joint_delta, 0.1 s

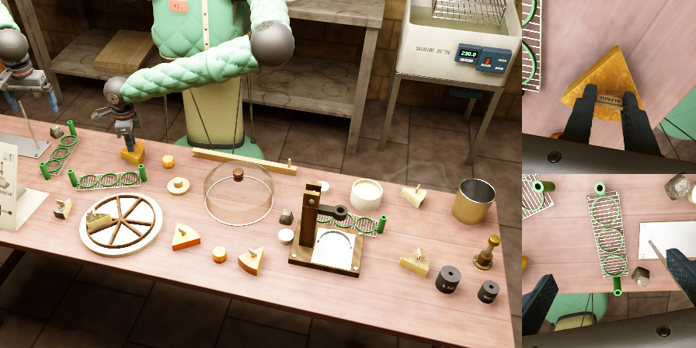R joints -29 123 18 124 107 -62 43, 607 -415 224, 0 0 -100, 0 -100 0, 110. L joints 98 10 -113 112 -92 66 19, 566 -163 58, 0 0 -100, -99 -14 0, 26. Torso joints 575. Base. Camera 1754 325 1093, -72 -4 -69, -6 100 1

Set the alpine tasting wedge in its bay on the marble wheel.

L500502502501501499500497 B500500500
